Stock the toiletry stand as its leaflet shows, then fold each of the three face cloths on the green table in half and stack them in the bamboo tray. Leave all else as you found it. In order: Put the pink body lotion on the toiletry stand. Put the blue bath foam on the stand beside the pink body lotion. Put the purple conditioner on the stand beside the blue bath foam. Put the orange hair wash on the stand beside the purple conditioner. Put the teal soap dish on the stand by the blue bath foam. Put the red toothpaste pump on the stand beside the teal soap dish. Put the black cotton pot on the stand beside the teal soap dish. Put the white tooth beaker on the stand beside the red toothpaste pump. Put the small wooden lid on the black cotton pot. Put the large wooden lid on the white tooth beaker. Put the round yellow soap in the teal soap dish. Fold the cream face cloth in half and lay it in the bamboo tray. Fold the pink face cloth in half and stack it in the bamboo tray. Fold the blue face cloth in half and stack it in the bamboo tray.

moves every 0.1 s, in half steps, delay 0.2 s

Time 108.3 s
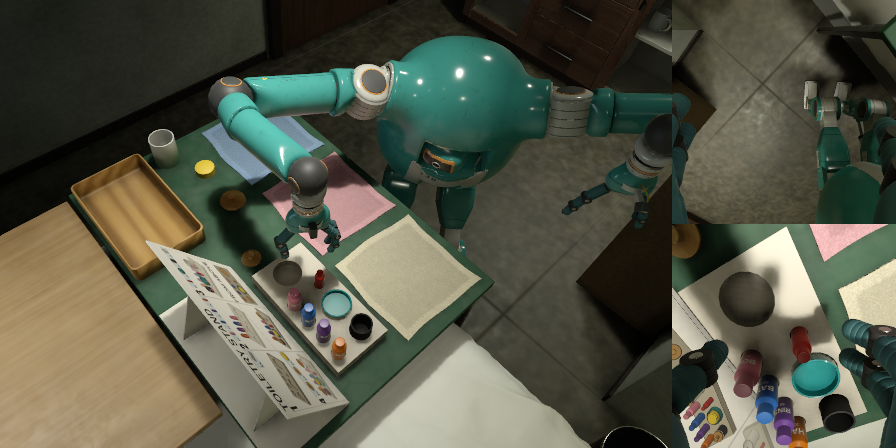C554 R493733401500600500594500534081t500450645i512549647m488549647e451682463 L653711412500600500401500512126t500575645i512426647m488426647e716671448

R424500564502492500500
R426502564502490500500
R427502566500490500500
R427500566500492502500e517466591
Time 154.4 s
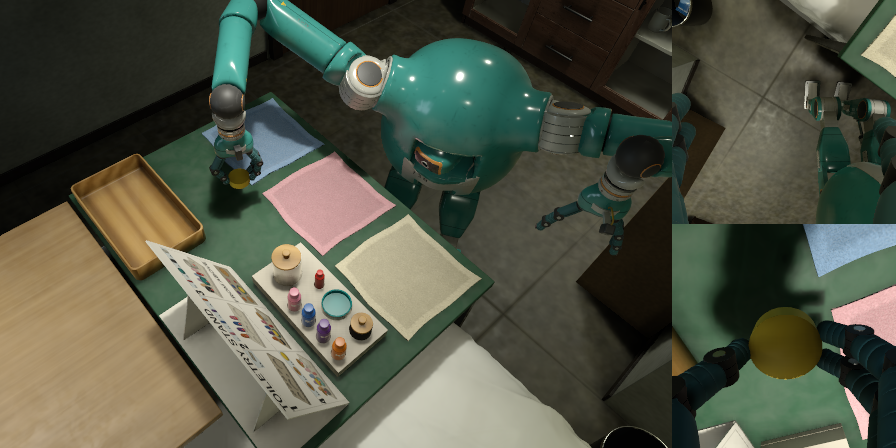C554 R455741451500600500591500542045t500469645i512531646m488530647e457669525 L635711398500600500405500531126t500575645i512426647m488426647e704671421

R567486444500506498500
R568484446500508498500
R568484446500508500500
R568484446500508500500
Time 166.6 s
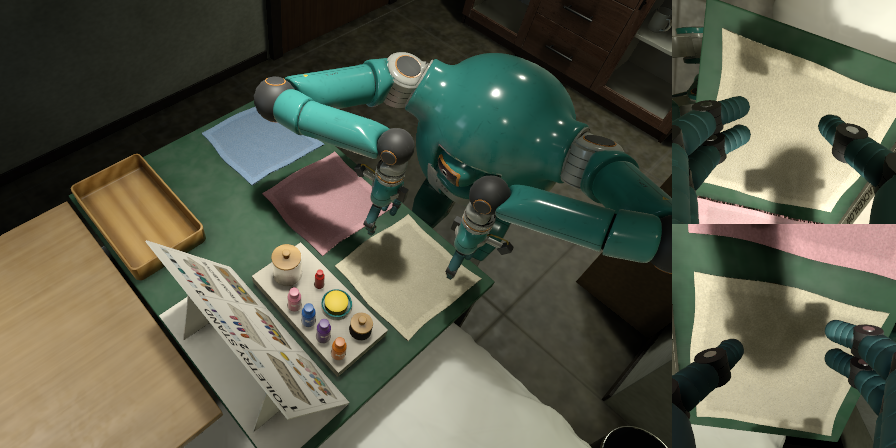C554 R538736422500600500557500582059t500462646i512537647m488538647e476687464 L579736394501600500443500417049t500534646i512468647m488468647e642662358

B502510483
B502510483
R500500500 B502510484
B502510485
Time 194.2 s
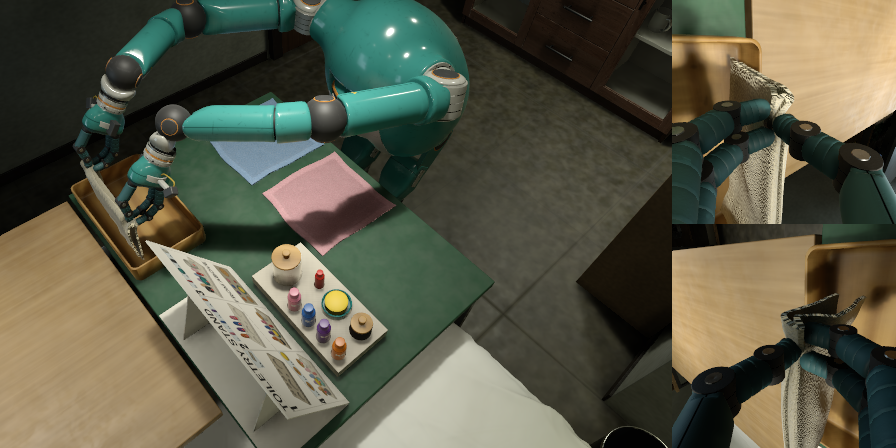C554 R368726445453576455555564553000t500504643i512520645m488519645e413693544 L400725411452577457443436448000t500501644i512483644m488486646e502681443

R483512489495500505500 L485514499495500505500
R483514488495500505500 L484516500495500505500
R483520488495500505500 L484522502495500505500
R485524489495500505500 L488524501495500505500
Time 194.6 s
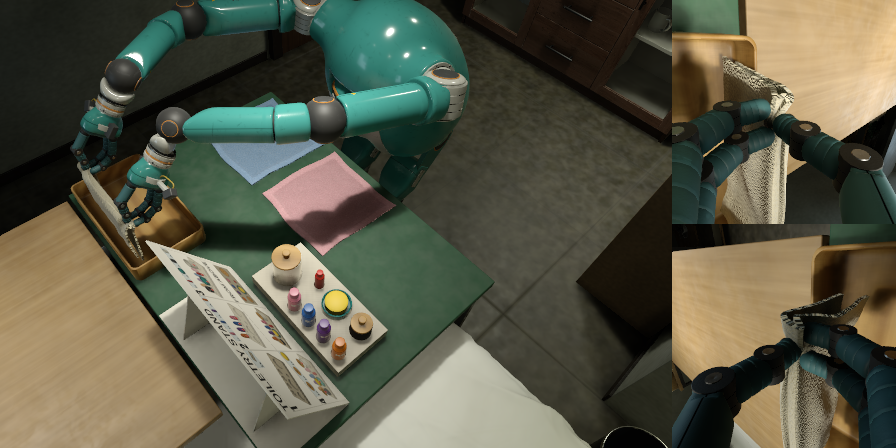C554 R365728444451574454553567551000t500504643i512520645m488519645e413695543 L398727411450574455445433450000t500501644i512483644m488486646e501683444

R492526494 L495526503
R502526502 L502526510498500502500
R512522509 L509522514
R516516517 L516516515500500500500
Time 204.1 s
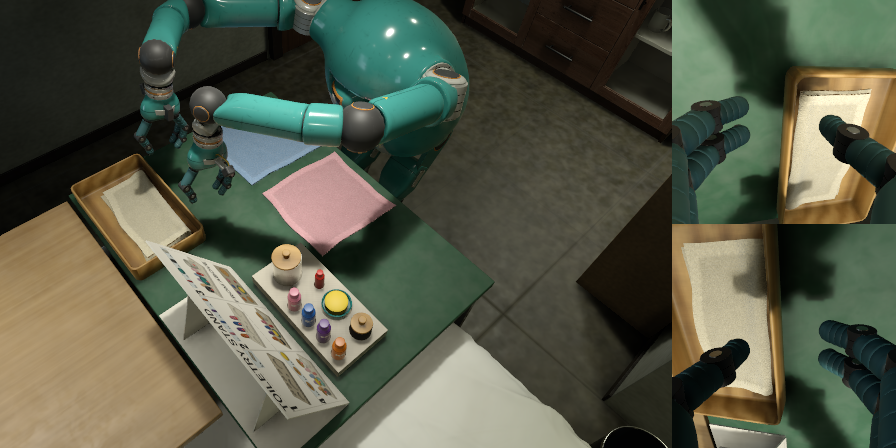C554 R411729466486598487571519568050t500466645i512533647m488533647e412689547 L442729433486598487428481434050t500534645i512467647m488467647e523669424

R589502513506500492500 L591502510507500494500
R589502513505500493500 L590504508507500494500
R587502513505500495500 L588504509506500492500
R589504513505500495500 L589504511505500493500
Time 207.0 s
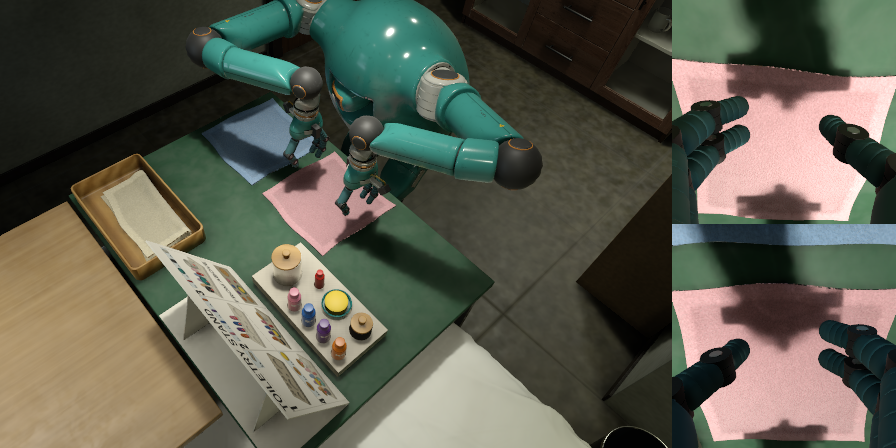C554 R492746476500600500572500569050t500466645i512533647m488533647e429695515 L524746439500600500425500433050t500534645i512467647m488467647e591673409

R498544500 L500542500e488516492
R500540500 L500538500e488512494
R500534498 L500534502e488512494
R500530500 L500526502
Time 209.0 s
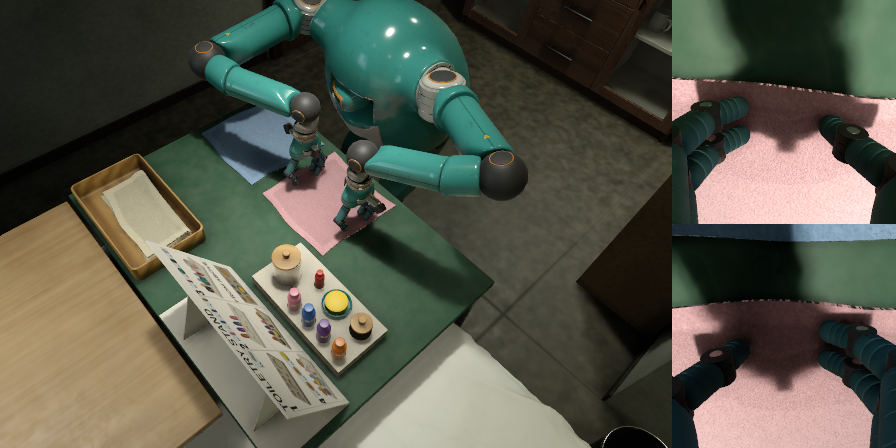C554 R492762476500600500572500569047t500468645i512532646m488532647e428704516 L524761440500600501426500433047t500532645i512468646m488468646e586678406

Rt500505500i500495500m500495500 Lt500496500i500505500m500505500
Rt500505500m500495500 Lt500496500i500505500
Rt500505500i500499500m500495500 Lt500496500i500505500m500505500
Rt500505500m500494500 Lt500496500i500505500m500505500
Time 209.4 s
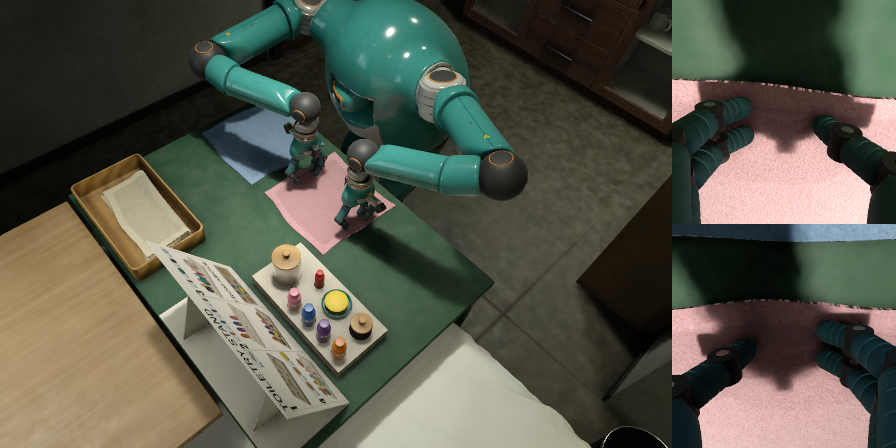C554 R492762476500600500572500569041t500472646i512531647m488531647e428704516 L524761440500600500425500434041t500528645i512470647m488471647e586678406

Rt500506500 L497504497t500496500i500506500m500505500
Rt500506500m500498500 Lt500496500m500505500
Rt500506500 Lt500495500i500501499m500506499
Rt500506499
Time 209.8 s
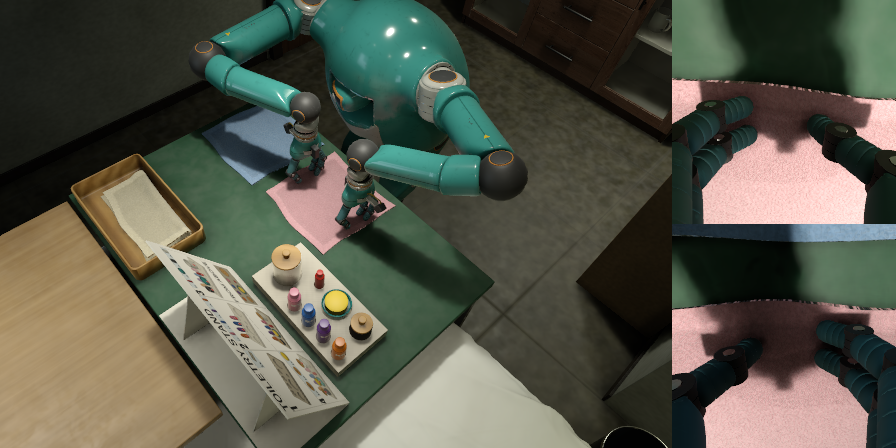C554 R492761476500600500572500569036t500477646i512531647m488530647e428704516 L524761440500600500425500434036t500525645i512470647m488473647e586678406

R498504498t500507499m500498499 Lt500495500m500506499
Rt500507499i500499500 Lt500495500i500501500m500505500
Lt500495500i500501500
Rt500505500m500499500 Lt500494500i500501500m500505500
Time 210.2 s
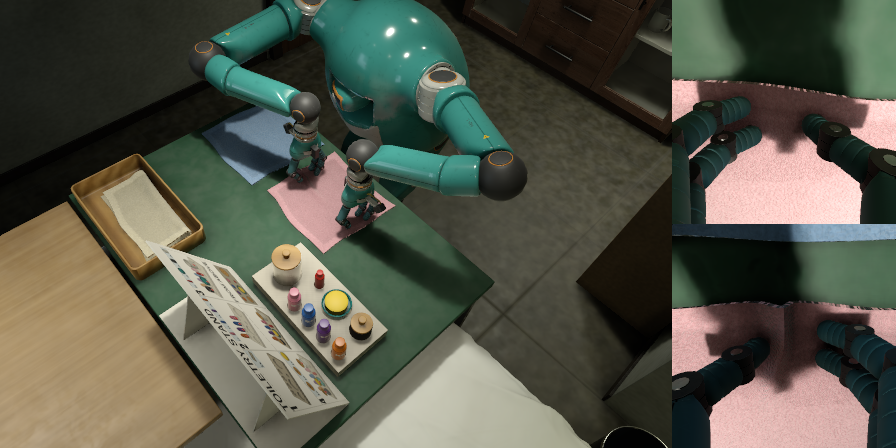C554 R492762476500600500572500569031t500483646i512531647m488531647e428704516 L524761440500600500425500434031t500521646i512468647m488477646e586678406

Rt500505500 Lt500494500m500506500
Rt500505500 Lt500494500
Rt500506500i500499500m500499500 Lt500493499m500502499
Rt500506500 Lt500493499
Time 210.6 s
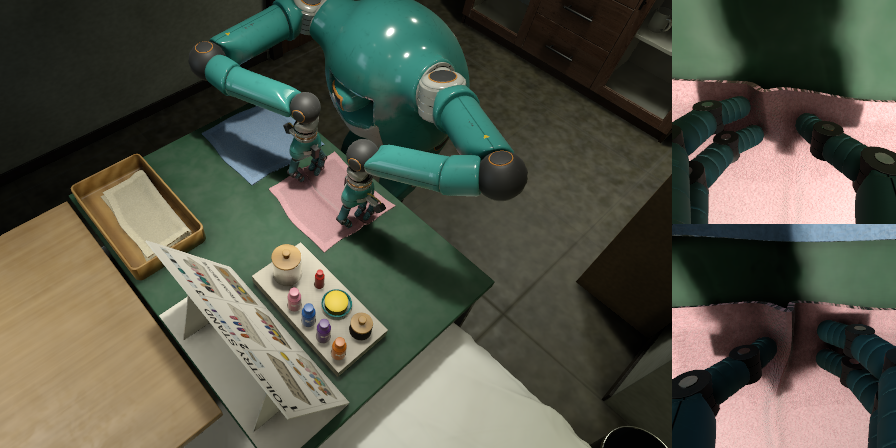C554 R492762476500600500572500569027t500487646i512532647m488531647e428704516 L524761440500600500425500434026t500516646i512468647m488478648e586678406

Rt500507500 Lt500493499
Rt500506497i500496499m500496499 Lt500494500m500502500
Rt500514493i500488498m500488498 Lt500494500i500501500m500501500
Rt500520489i500482496m500482496 Lt500494500
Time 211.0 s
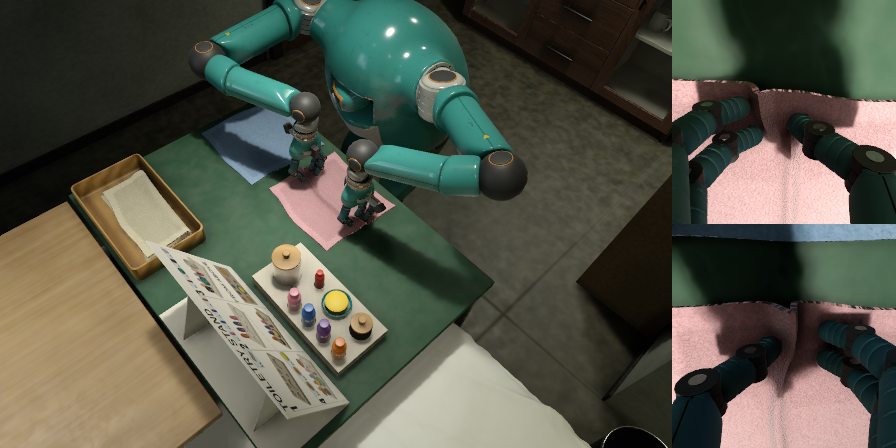C554 R492761476500600499572500569023t500491647i512532647m488532647e428704516 L524761440500600500425500434020t500510646i512468647m488477647e586678406

Rt500518490i500482496m500482496 Lt500494497i500504499m500505498
Rt500512493i500486496m500486496 Lt500487493i500511498m500512497
Ri500488497m500488497 Lt500480488i500518496m500518494
Rt500511495 Lt500482489i500517496m500517494
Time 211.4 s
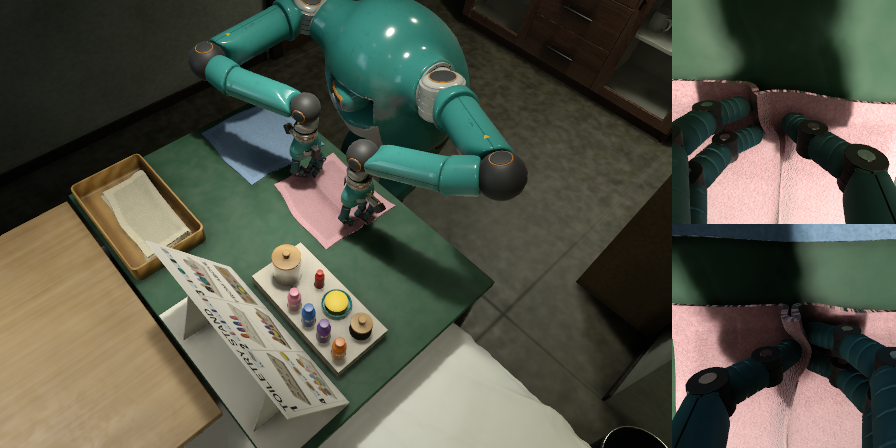C554 R492762476500600500572500569001t500504640i512522645m488521645e428704516 L524761440500600500425500434012t500504644i512470646m488479646e586678406

Lt500487493m500515495
Ri500488496m500488496 Li500509498
Rt500512493i500487496m500486496 Lm500515495
Ri500486496 Lt500488493i500510497m500516494
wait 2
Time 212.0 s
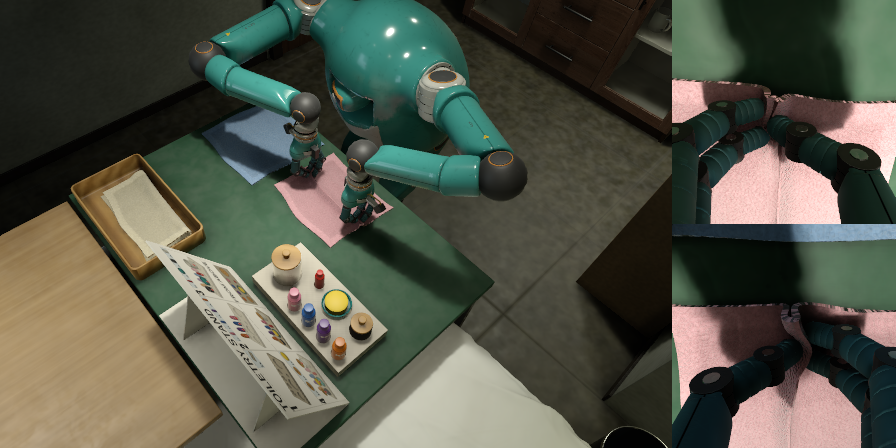C554 R492762476500600500572500569000t500504641i512522646m488521646e428704516 L524761440500600500425500434000t500497641i512479645m488482646e586678406

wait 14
R500498498 L500496500
R500492498 L500490500
R500484500 L500484500
R500478500t500513492 L500480500
R500474500m500486495 L500476500m500516495
R500472500 L500472500
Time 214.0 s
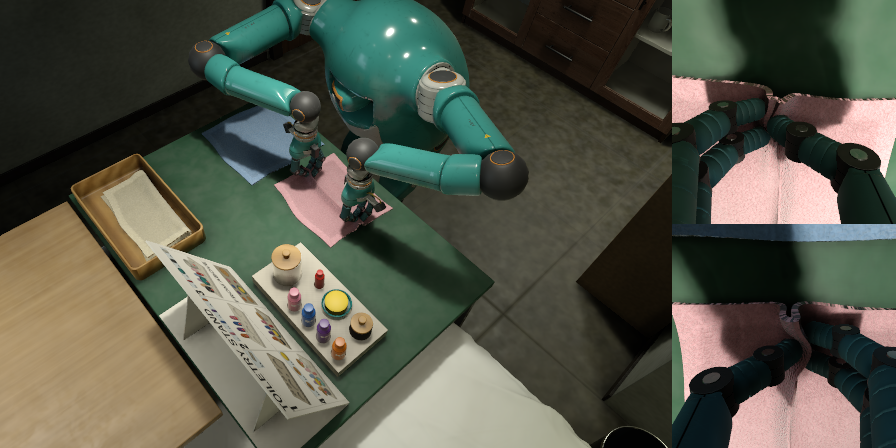C554 R492759476500600500572501569000t500504641i512522646m488521646e428702515 L524759440500600500425500434000t500497641i512480645m488483646e587677407

R500468500 L500466500
R500464500 L500462500t500487493i500510497m500516494
R500460500i500486495 L500460500m500512495
R500458500 L500458500t500490495i500510497
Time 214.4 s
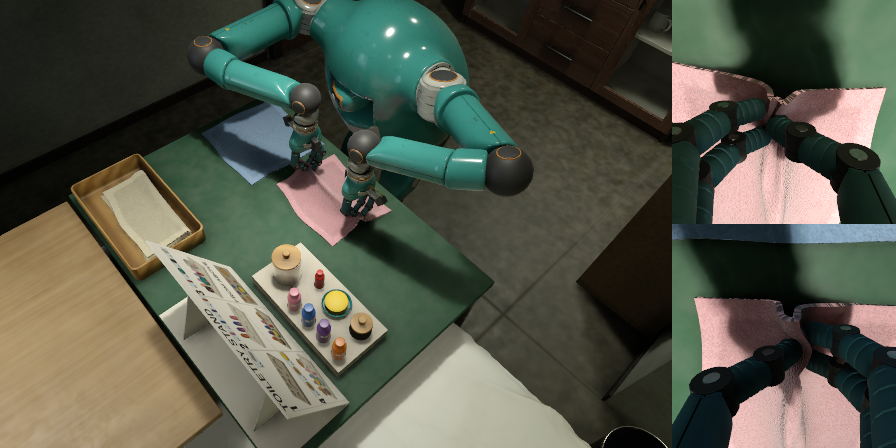C554 R492753475500600499572501569000t500504641i512522646m488521646e428698515 L524752440500600500425500434000t500493640i512481644m488489644e589674408

R500456500 L500456500m500511496
R500456500 L500456500t500490494i500511497
R500456500 L500456500m500511496
R500456500 L500456500i500512496e506482509
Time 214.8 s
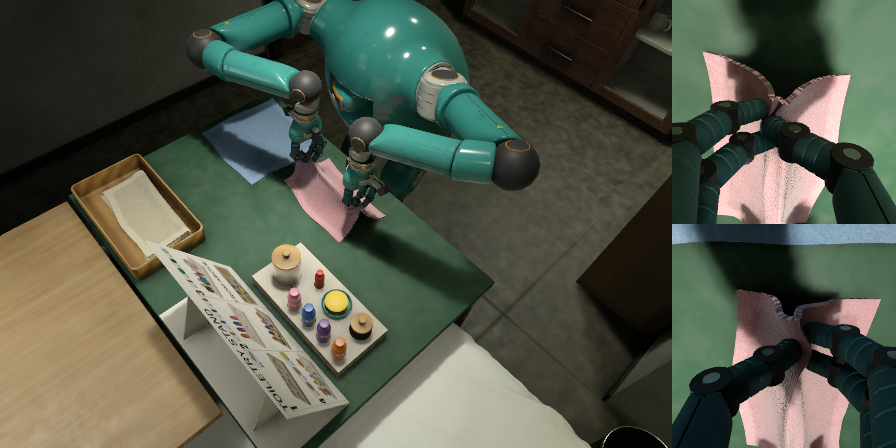C554 R492744475500600500572501569000t500504641i512522646m488521646e429693515 L524743440500600500425499434000t500492640i512481645m488490644e591672409

R500456500 L498456500m500512495
R500458500 L500456500
R500458500 L500458500t500491494
R502462500e501460506 L498462500502498500500m500512495
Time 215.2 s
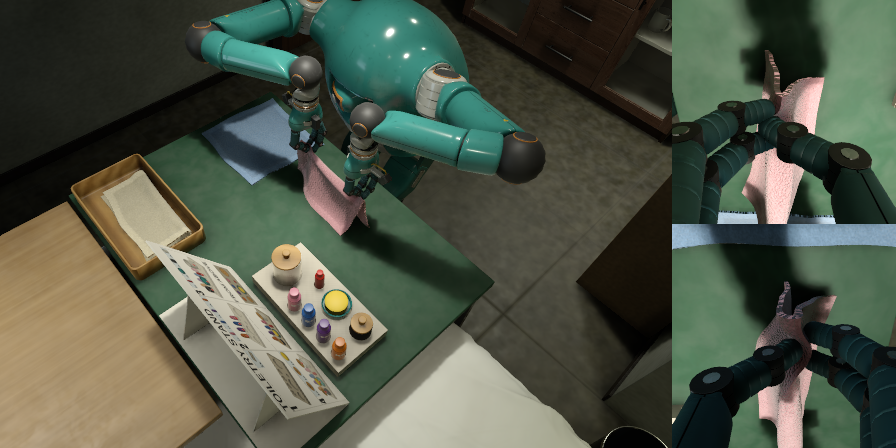C554 R492734475500600500572501569000t500504641i512522646m488521646e429687515 L524734440500600499425499434000t500491640i512487643m488491645e593669411

R502464500e502450510 L498466500e498496500
R500468500e502460510 L500470500500500500500e501490504
R500474500e501476506 L500474500t500495495
R500480500502500498500 L500478502
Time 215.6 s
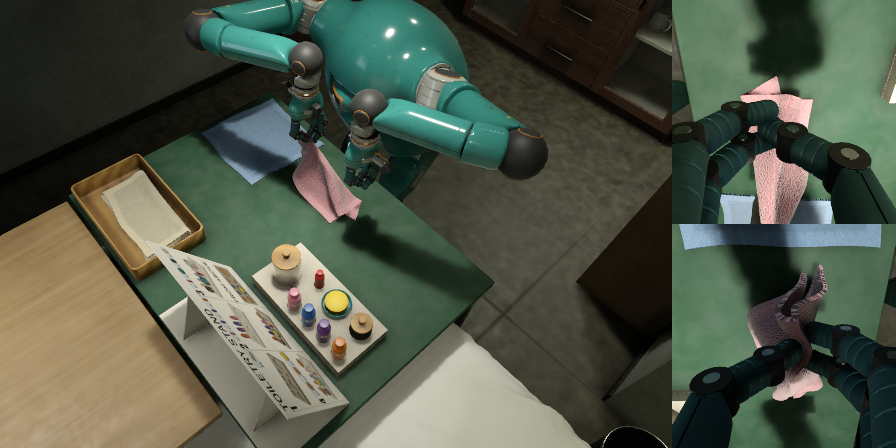C554 R492726475499600500572501569000t500504641i512522646m488521646e430679516 L524725440500600500425500433000t500491640i512488643m488491645e593667411

R500486500 L500486500t500495495
R500496498500500500500 Lt500499499i500501500m500507497
Lt500505502i500495502m500501500
R500500500 Lt500511505i500490504m500496502
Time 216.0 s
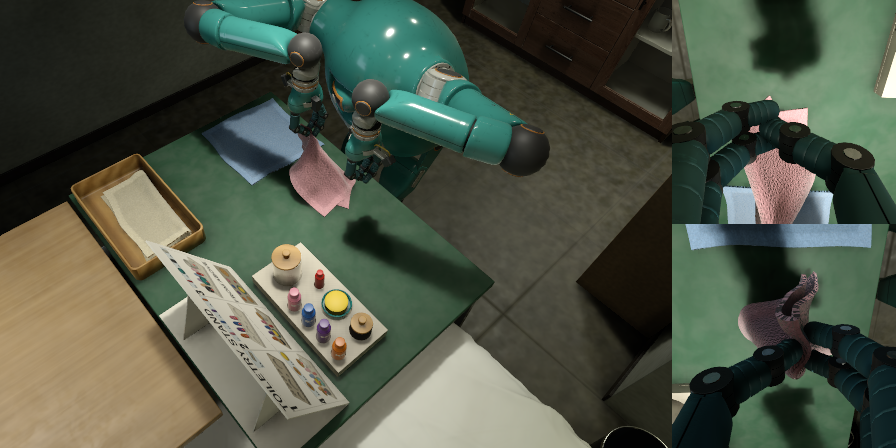C554 R492723475500600500572500569000t500504641i512522646m488521646e430677516 L524722440500600500425500434000t500492639i512489643m488492644e593666412

Lt500510504i500490503
Lt500511504i500500502m500499502
Lt500508503i500503501m500502502
Lt500504502m500503501
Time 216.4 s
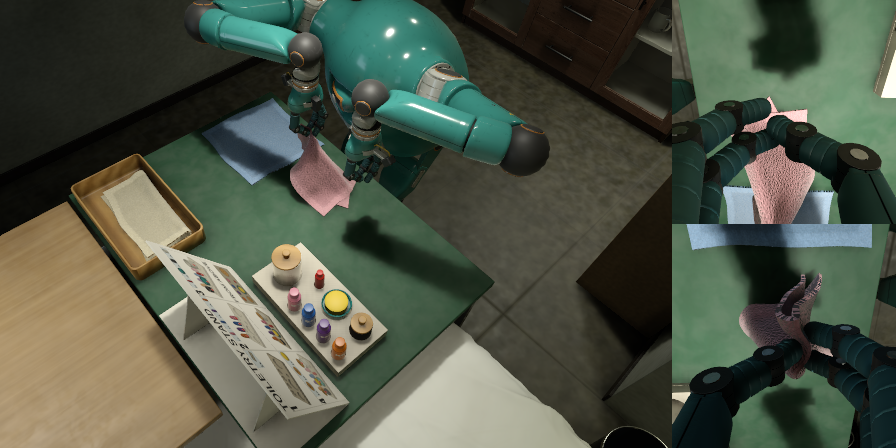C554 R492723475500600500572500569000t500504641i512522646m488521646e431677516 L524722440500600500425500434000t500501643i512480646m488490646e593666412

Li500505500m500505500
Li500506500
hold
Lt500499500i500506499m500502499
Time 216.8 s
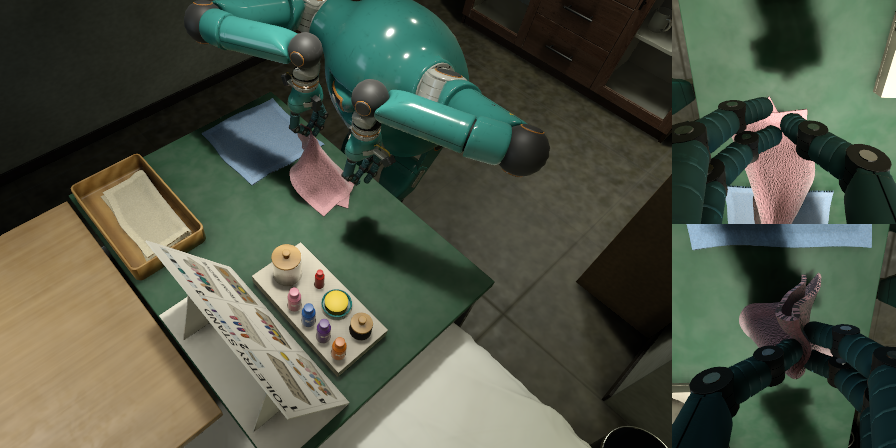C554 R492723475500600500572500569000t500504641i512522646m488521646e430677516 L524722440500600500425500434000t500506645i512485647m488493647e593666412

Li500506499
Li500506500
Lt500501500i500502500
Lt500493497i500504498m500506498
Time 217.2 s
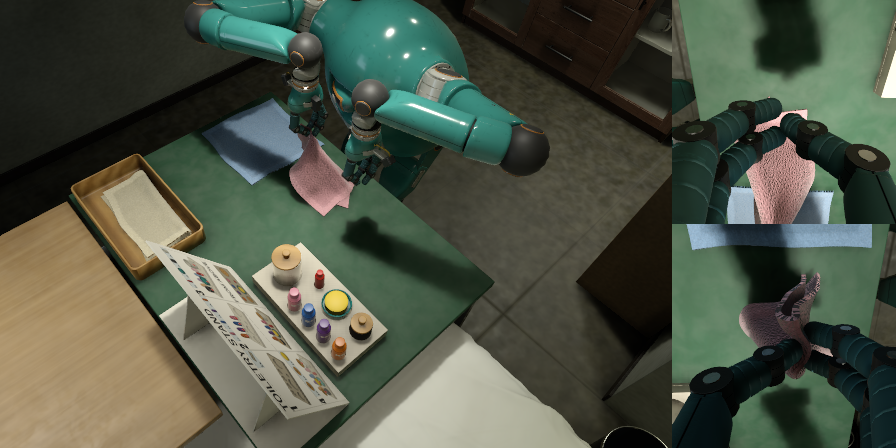C554 R492723475500600500572500569000t500504641i512522646m488521646e430677516 L524722440500600500425500434000t500506645i512492646m488495647e593666412

Lt500485493i500509495m500512495
Lt500480489i500514493m500517492
Lt500487493i500509496m500511495
Lt500495498i500503499m500505498
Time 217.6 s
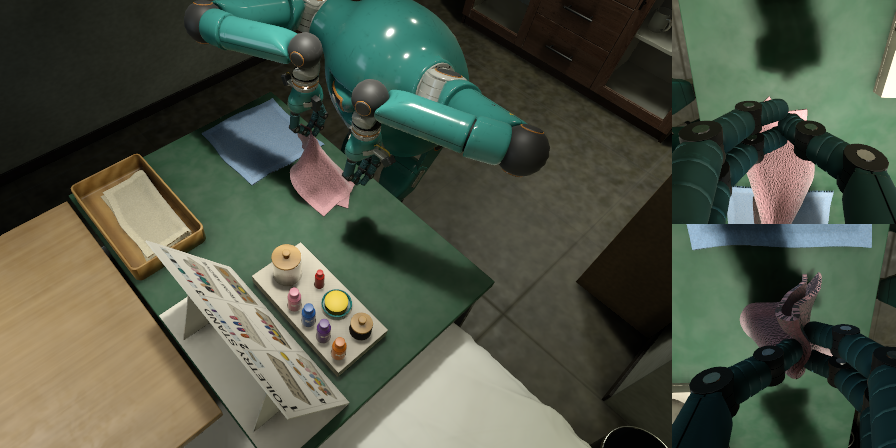C554 R492723475500600500572500569000t500504641i512522646m488521646e430677516 L524722440500600500425500434000t500502644i512496645m488497646e593666412

Lt500501500i500498501m500501500
Lt500501500m500500499
Lm500500499
Lm500501499
hold
Lt500500499m500501500
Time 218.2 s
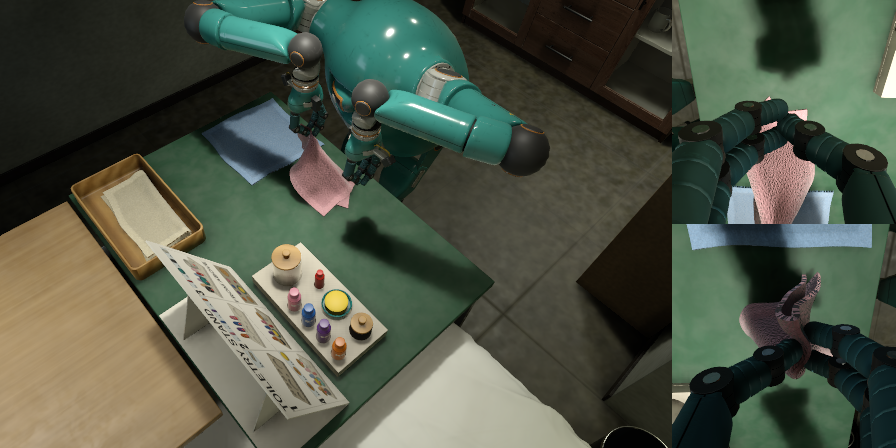C554 R492723475500600500572500569000t500504641i512522646m488521646e430677516 L524722440500600500425500434000t500504644i512494646m488496646e593666412

R500496498 L500502498502500502500t500512502i500488502m500489502
R500494498 L499504494505500503500t500527503i500474503m500473503
R499490496 L500504490505500505500t500538502i500462501m500459501
R499490496 L499504488506500507500t500534499i500468499
R499488496 L499506488508500508500t500522498m500478498
R499486496 L499508486510500510500m500491498
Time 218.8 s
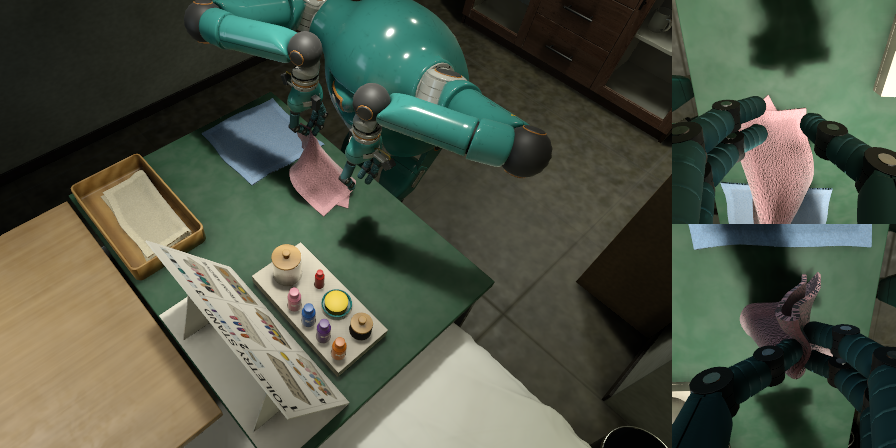C554 R492721475500600500572500569000t500504641i512522646m488521646e431676516 L523722439497600503425500434050t500533647i512466649m488467649e597668412

R499484494e501486504 L498508484512500509500i500496499
R499484494e503478505 L498508482513500511500
R499482494e506470507 L499510480513500513500
R498480492e504474507 L499510478513500513500
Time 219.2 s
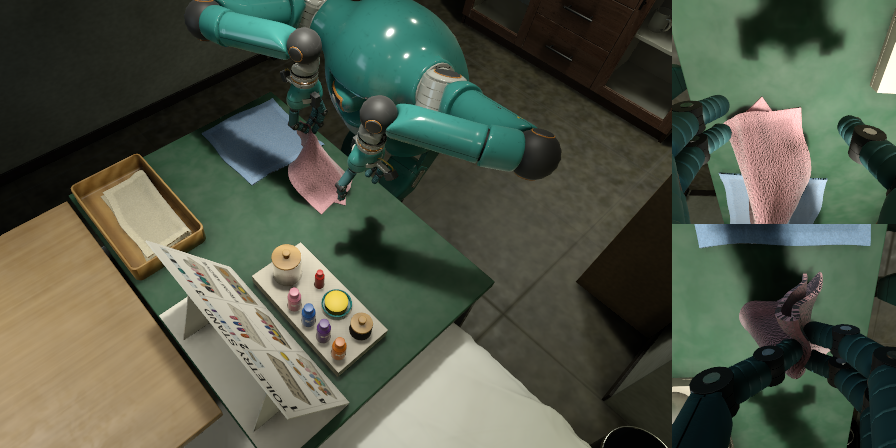C554 R492718474500600500572500569000t500504641i512522646m488521646e432673517 L523724436490599511425500434079t500549645i512453647m488453647e603671414

R496478491e505482503 L498510480513500513500
R496478491 L496510482513500513500
R498476490 L498512484513500513500
R497476488 L499512486513500513500
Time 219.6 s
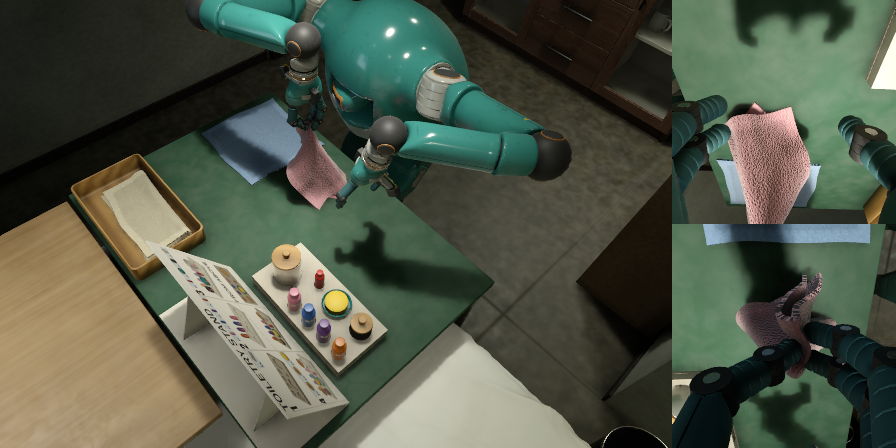C554 R491714472500600500572500569000t500504641i512522646m488521646e433669517 L522726432481596521425500434079t500549645i512452647m488452647e609673416

R497476486 L500512490513500511500
R497476486e509476504 L498512492513500511500
R497476486e512470506 L498512492515500513500
R497476486e512472506 L500512492515500513500
